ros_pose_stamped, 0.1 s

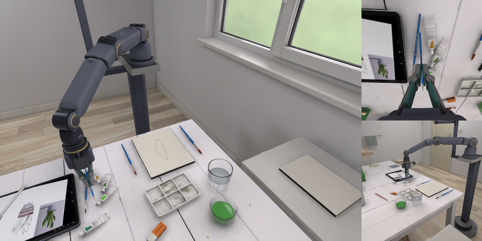R 607 -362 60, 7 0 -100, -6 100 0, 3. Camera 1123 -309 600, -72 38 -57, 46 89 1
pose: {position: {x: 0.6071, y: -0.3624, z: 0.0605}, orientation: {x: -0.032, y: 0.999, z: -0.001, w: 0.033}}
gripper: {position: 0.0029}

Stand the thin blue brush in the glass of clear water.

pose: {position: {x: 0.6082, y: -0.3496, z: 0.0872}, orientation: {x: -0.077, y: 0.997, z: 0.001, w: 0.013}}
gripper: {position: 0.0000}
